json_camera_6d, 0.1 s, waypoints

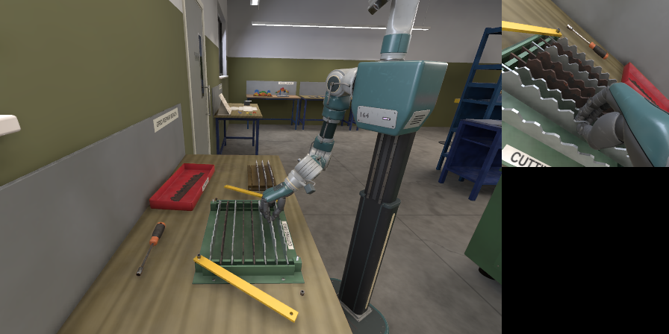R 71 183 827, -10 92 37, -99 -8 -8, 0, tips 15 41 123, 24 52 125, 6 52 125, -10 43 56, -22 42 51. Base. Camera 553, 2 -93 -38
{"arm": {"position": [0.071, 0.183, 0.827], "rotation": [0.046, 0.372, -0.927, -0.994, -0.078, -0.081], "gripper": 0.000, "thumb": [0.015, 0.041, 0.123], "index": [0.024, 0.052, 0.125], "middle": [0.006, 0.052, 0.125], "ring": [-0.010, 0.043, 0.056], "little": [-0.022, 0.042, 0.051]}, "base": [0.000, 0.000, 0.000]}

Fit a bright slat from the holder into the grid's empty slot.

{"arm": {"position": [0.072, 0.194, 0.832], "rotation": [0.046, 0.373, -0.927, -0.994, -0.077, -0.081], "gripper": 0.000, "thumb": [0.022, 0.086, 0.092], "index": [0.016, 0.026, 0.109], "middle": [0.003, 0.026, 0.107], "ring": [-0.010, 0.043, 0.056], "little": [-0.021, 0.041, 0.051]}, "base": [0.000, -0.001, 0.000]}
